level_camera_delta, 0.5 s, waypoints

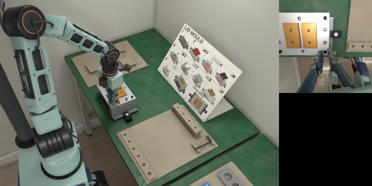R -110 947 835, 0 100 0, 70 0 -71, 16. Base. Camera 1059, 1 73 68, 100 -1 0

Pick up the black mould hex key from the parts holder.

R570481475501468499500 B500500500
